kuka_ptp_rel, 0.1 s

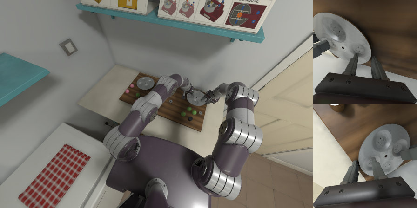R joints 8 53 24 58 21 37 -3, 605 -219 38, 19 19 -96, 33 91 24, 39. L joints -21 73 0 58 33 21 -24, 656 -83 42, 40 -36 -84, 33 91 -23, 39. Torso joints 785. Base. Head 18 57. Camera 10 20 767, 51 16 -84, 30 -95 0

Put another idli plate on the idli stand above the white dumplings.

R: PTP_REL {A1 -0.12, A2 0.03, A3 -0.06, A4 -0.04, A5 -0.05, A6 0.04, A7 0.17}
R: GRIP(39.7)
L: PTP_REL {A1 -0.08, A2 -0.07, A3 0.04, A4 0.10, A5 0.01, A6 -0.09, A7 0.05}
